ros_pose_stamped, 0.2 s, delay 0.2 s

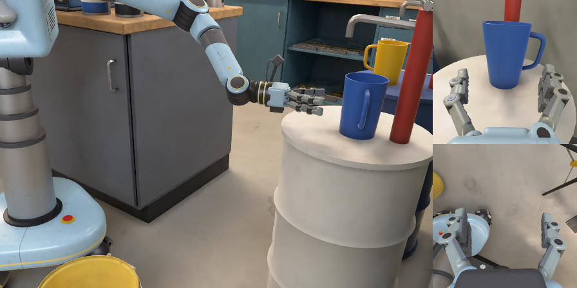R 485 -406 677, 0 0 -100, 0 -100 0, 104. L 379 875 782, 43 90 0, 90 -43 0, 104. Camera 1313 406 1106, -89 18 -42, 18 98 3
right_pose: {position: {x: 0.4852, y: -0.4060, z: 0.6771}, orientation: {x: 1.000, y: 0.000, z: 0.000, w: 0.000}}
right_gripper: {position: 0.1040}
left_pose: {position: {x: 0.3789, y: 0.8754, z: 0.7821}, orientation: {x: -0.598, y: -0.378, z: -0.598, w: 0.377}}
left_gripper: {position: 0.1039}

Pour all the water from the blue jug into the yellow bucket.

right_pose: {position: {x: 0.4854, y: -0.4058, z: 0.6771}, orientation: {x: 1.000, y: 0.000, z: 0.000, w: 0.000}}
left_pose: {position: {x: 0.3751, y: 0.8669, z: 0.7824}, orientation: {x: -0.599, y: -0.382, z: -0.593, w: 0.378}}
